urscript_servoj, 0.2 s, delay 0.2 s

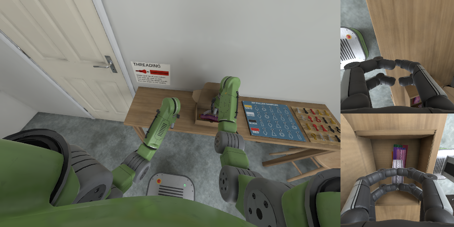R joints 5 19 35 55 126 140 -58, 591 -240 84, -1 0 -100, -100 1 1, 0, tips 18 -6 132, 18 5 132, -18 9 131, -18 -9 131. L joints -23 -14 47 83 128 128 -33, 490 49 75, 26 0 -97, 95 -16 26, 0, tips 0 0 147, 18 -11 108, -18 -11 109, -18 12 109. Torso joints 714. Base. Camera 104 8 748, 54 7 -84, 13 -99 0
servoj([0.0828, 0.3289, 0.6177, 0.9548, 2.1954, 2.4507, -1.0164]) # right
rq_move(255) # right
set_thumb([0.018, -0.006, 0.132]) # right
set_index([0.018, 0.005, 0.132]) # right
set_middle([-0.018, 0.009, 0.131]) # right
set_ring([-0.018, -0.009, 0.131]) # right
servoj([-0.4074, -0.2371, 0.8224, 1.4424, 2.2389, 2.2312, -0.5846]) # left
rq_move(255) # left
set_thumb([0.000, 0.000, 0.147]) # left
set_index([0.018, -0.011, 0.108]) # left
set_middle([-0.018, -0.011, 0.109]) # left
set_ring([-0.018, 0.012, 0.109]) # left
set_torso([0.714])
set_base([0.000, 0.000, 0.0000])

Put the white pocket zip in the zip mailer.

servoj([0.0821, 0.3518, 0.4726, 0.9770, 2.3268, 2.2578, -0.8870]) # right
set_thumb([0.018, -0.001, 0.128]) # right
set_index([0.018, -0.004, 0.127]) # right
set_middle([-0.018, 0.004, 0.128]) # right
set_ring([-0.018, -0.003, 0.127]) # right
set_middle([-0.018, -0.012, 0.109]) # left
set_base([0.000, 0.000, -0.0002])
